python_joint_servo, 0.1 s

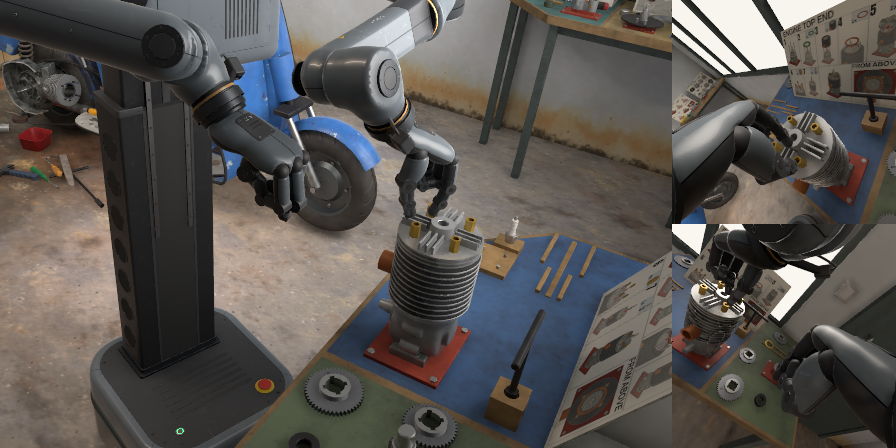R joints 79 90 -78 119 -104 40 -145, 535 -165 295, 13 5 -99, 92 37 14, 0, tips 24 44 81, 23 47 124, 6 44 75, -13 41 67. L joints 87 28 -81 86 74 -116 150, 590 38 267, 0 2 -100, -21 -98 -1, 7, tips 17 -29 124, 25 -63 125, 6 -43 75, -13 -40 67. Torso joints 707. Base. Camera 1098 -606 755, -60 58 -55, 65 76 9
right.servo_j([1.373, 1.578, -1.364, 2.069, -1.824, 0.700, -2.529])
right.gripper.move(0.000)
right.move_thumb(0.024, 0.044, 0.081)
right.move_index(0.023, 0.047, 0.124)
right.move_middle(0.006, 0.044, 0.075)
right.move_ring(-0.013, 0.041, 0.067)
left.servo_j([1.526, 0.486, -1.410, 1.505, 1.287, -2.018, 2.621])
left.gripper.move(0.007)
left.move_thumb(0.017, -0.029, 0.124)
left.move_index(0.025, -0.063, 0.125)
left.move_middle(0.006, -0.043, 0.075)
left.move_ring(-0.013, -0.040, 0.067)
torso.move(0.707)
base.move(0.000, 0.000, 0.000)

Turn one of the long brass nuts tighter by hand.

right.servo_j([1.374, 1.579, -1.363, 2.068, -1.820, 0.701, -2.531])
right.move_thumb(0.023, 0.044, 0.080)
right.move_index(0.024, 0.047, 0.124)
right.move_middle(0.006, 0.043, 0.075)
right.move_ring(-0.013, 0.041, 0.066)
left.servo_j([1.553, 0.467, -1.431, 1.469, 1.344, -2.019, 2.676])
left.move_middle(0.006, -0.044, 0.074)
torso.move(0.706)
